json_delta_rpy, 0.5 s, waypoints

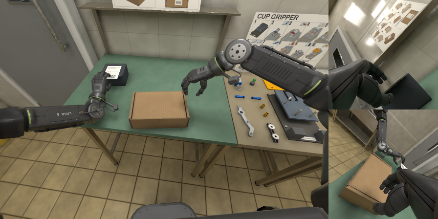R 508 -142 988, 1 7 -100, 21 97 7, 30, tips 13 18 104, 18 61 105, 3 61 105, -10 62 102, -23 64 92. L 682 226 931, 88 -6 -47, -47 4 -88, 31, tips 13 -18 104, 17 -61 105, 3 -61 105, -11 -62 102, -23 -64 92. Base. Camera 131 -6 1359, 63 -5 -77, -7 -100 0

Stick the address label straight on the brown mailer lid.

{"right": {"position": {"x": -0.7, "y": 0.0, "z": 0.4}, "thumb": {"thumb_x": 0.1, "thumb_y": -0.3, "thumb_z": 0.0}, "index": {"index_x": 0.0, "index_y": 0.1, "index_z": 0.0}, "middle": {"middle_x": 0.0, "middle_y": 0.2, "middle_z": 0.1}, "ring": {"ring_x": 0.0, "ring_y": -0.1, "ring_z": 0.0}, "little": {"little_x": 0.0, "little_y": -0.2, "little_z": 0.0}}, "left": {"position": {"x": 21.9, "y": -1.7, "z": -4.7}, "rotation": {"roll": 0.0, "pitch": 0.1, "yaw": 0.3}, "grip": 0.35, "thumb": {"thumb_x": 0.0, "thumb_y": -2.0, "thumb_z": 0.0}, "index": {"index_x": 0.0, "index_y": 2.0, "index_z": 0.0}, "middle": {"middle_x": 0.0, "middle_y": 3.0, "middle_z": 0.0}, "ring": {"ring_x": 0.0, "ring_y": 3.0, "ring_z": 0.0}, "little": {"little_x": 0.0, "little_y": 3.0, "little_z": 0.0}}, "base": {"forward": 0.1, "left": 0.0, "turn_left": 0.0}}
